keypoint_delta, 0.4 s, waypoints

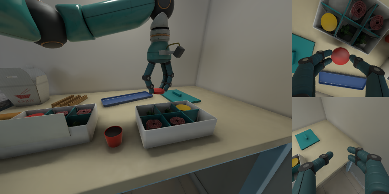R 346 23 191, 29 56 77, 93 1 -36, 36, tips 0 -27 145, 12 26 147, -12 26 146. L 45 96 353, 1 100 2, -79 2 -62, 43, tips 0 31 145, 12 -28 146, -12 -29 146. Base. Head 32 20. Camera 196, 0 35 94, 100 0 0

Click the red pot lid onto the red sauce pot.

R500500500495499501504499498t500499500i500500500m500500500 L383507386505499513491501481t500495499i500503499m500504499 B500500500
